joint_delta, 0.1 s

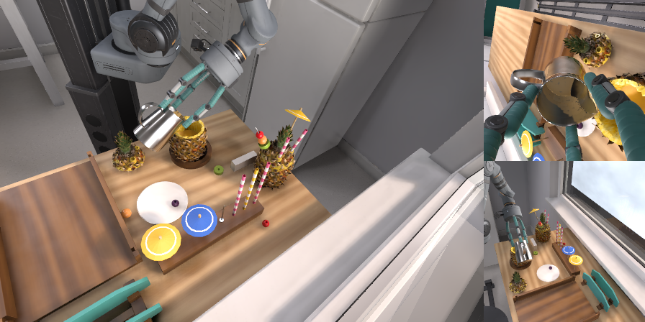R joints 44 -45 20 132 -61 88 -16, 278 -272 197, -56 -56 -61, -40 83 -39, 70. Torso joints 731. Base. Camera 463 -759 638, 2 64 -77, 98 15 15

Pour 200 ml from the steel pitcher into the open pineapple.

R499500502500499502501480 B500500500
